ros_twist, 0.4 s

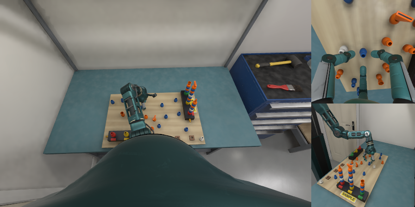R 557 67 68, 0 0 -100, -78 63 0, 47, tips 0 -32 152, 27 16 153, -28 16 152. Base. Camera 97 -4 839, 51 -3 -86, -5 -100 0

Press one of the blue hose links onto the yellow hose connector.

twist: {linear: {x: -0.001, y: 0.000, z: -0.003}, angular: {x: 0.00, y: 0.00, z: 0.00}}
gripper: {position: 0.047}
thumb: {thumb_x: 0.000, thumb_y: 0.000, thumb_z: 0.000}
index: {index_x: 0.000, index_y: 0.000, index_z: 0.000}
middle: {middle_x: 0.000, middle_y: 0.000, middle_z: 0.000}
cmd_vel: {linear: {x: 0.000, y: 0.000}, angular: {z: 0.000}}
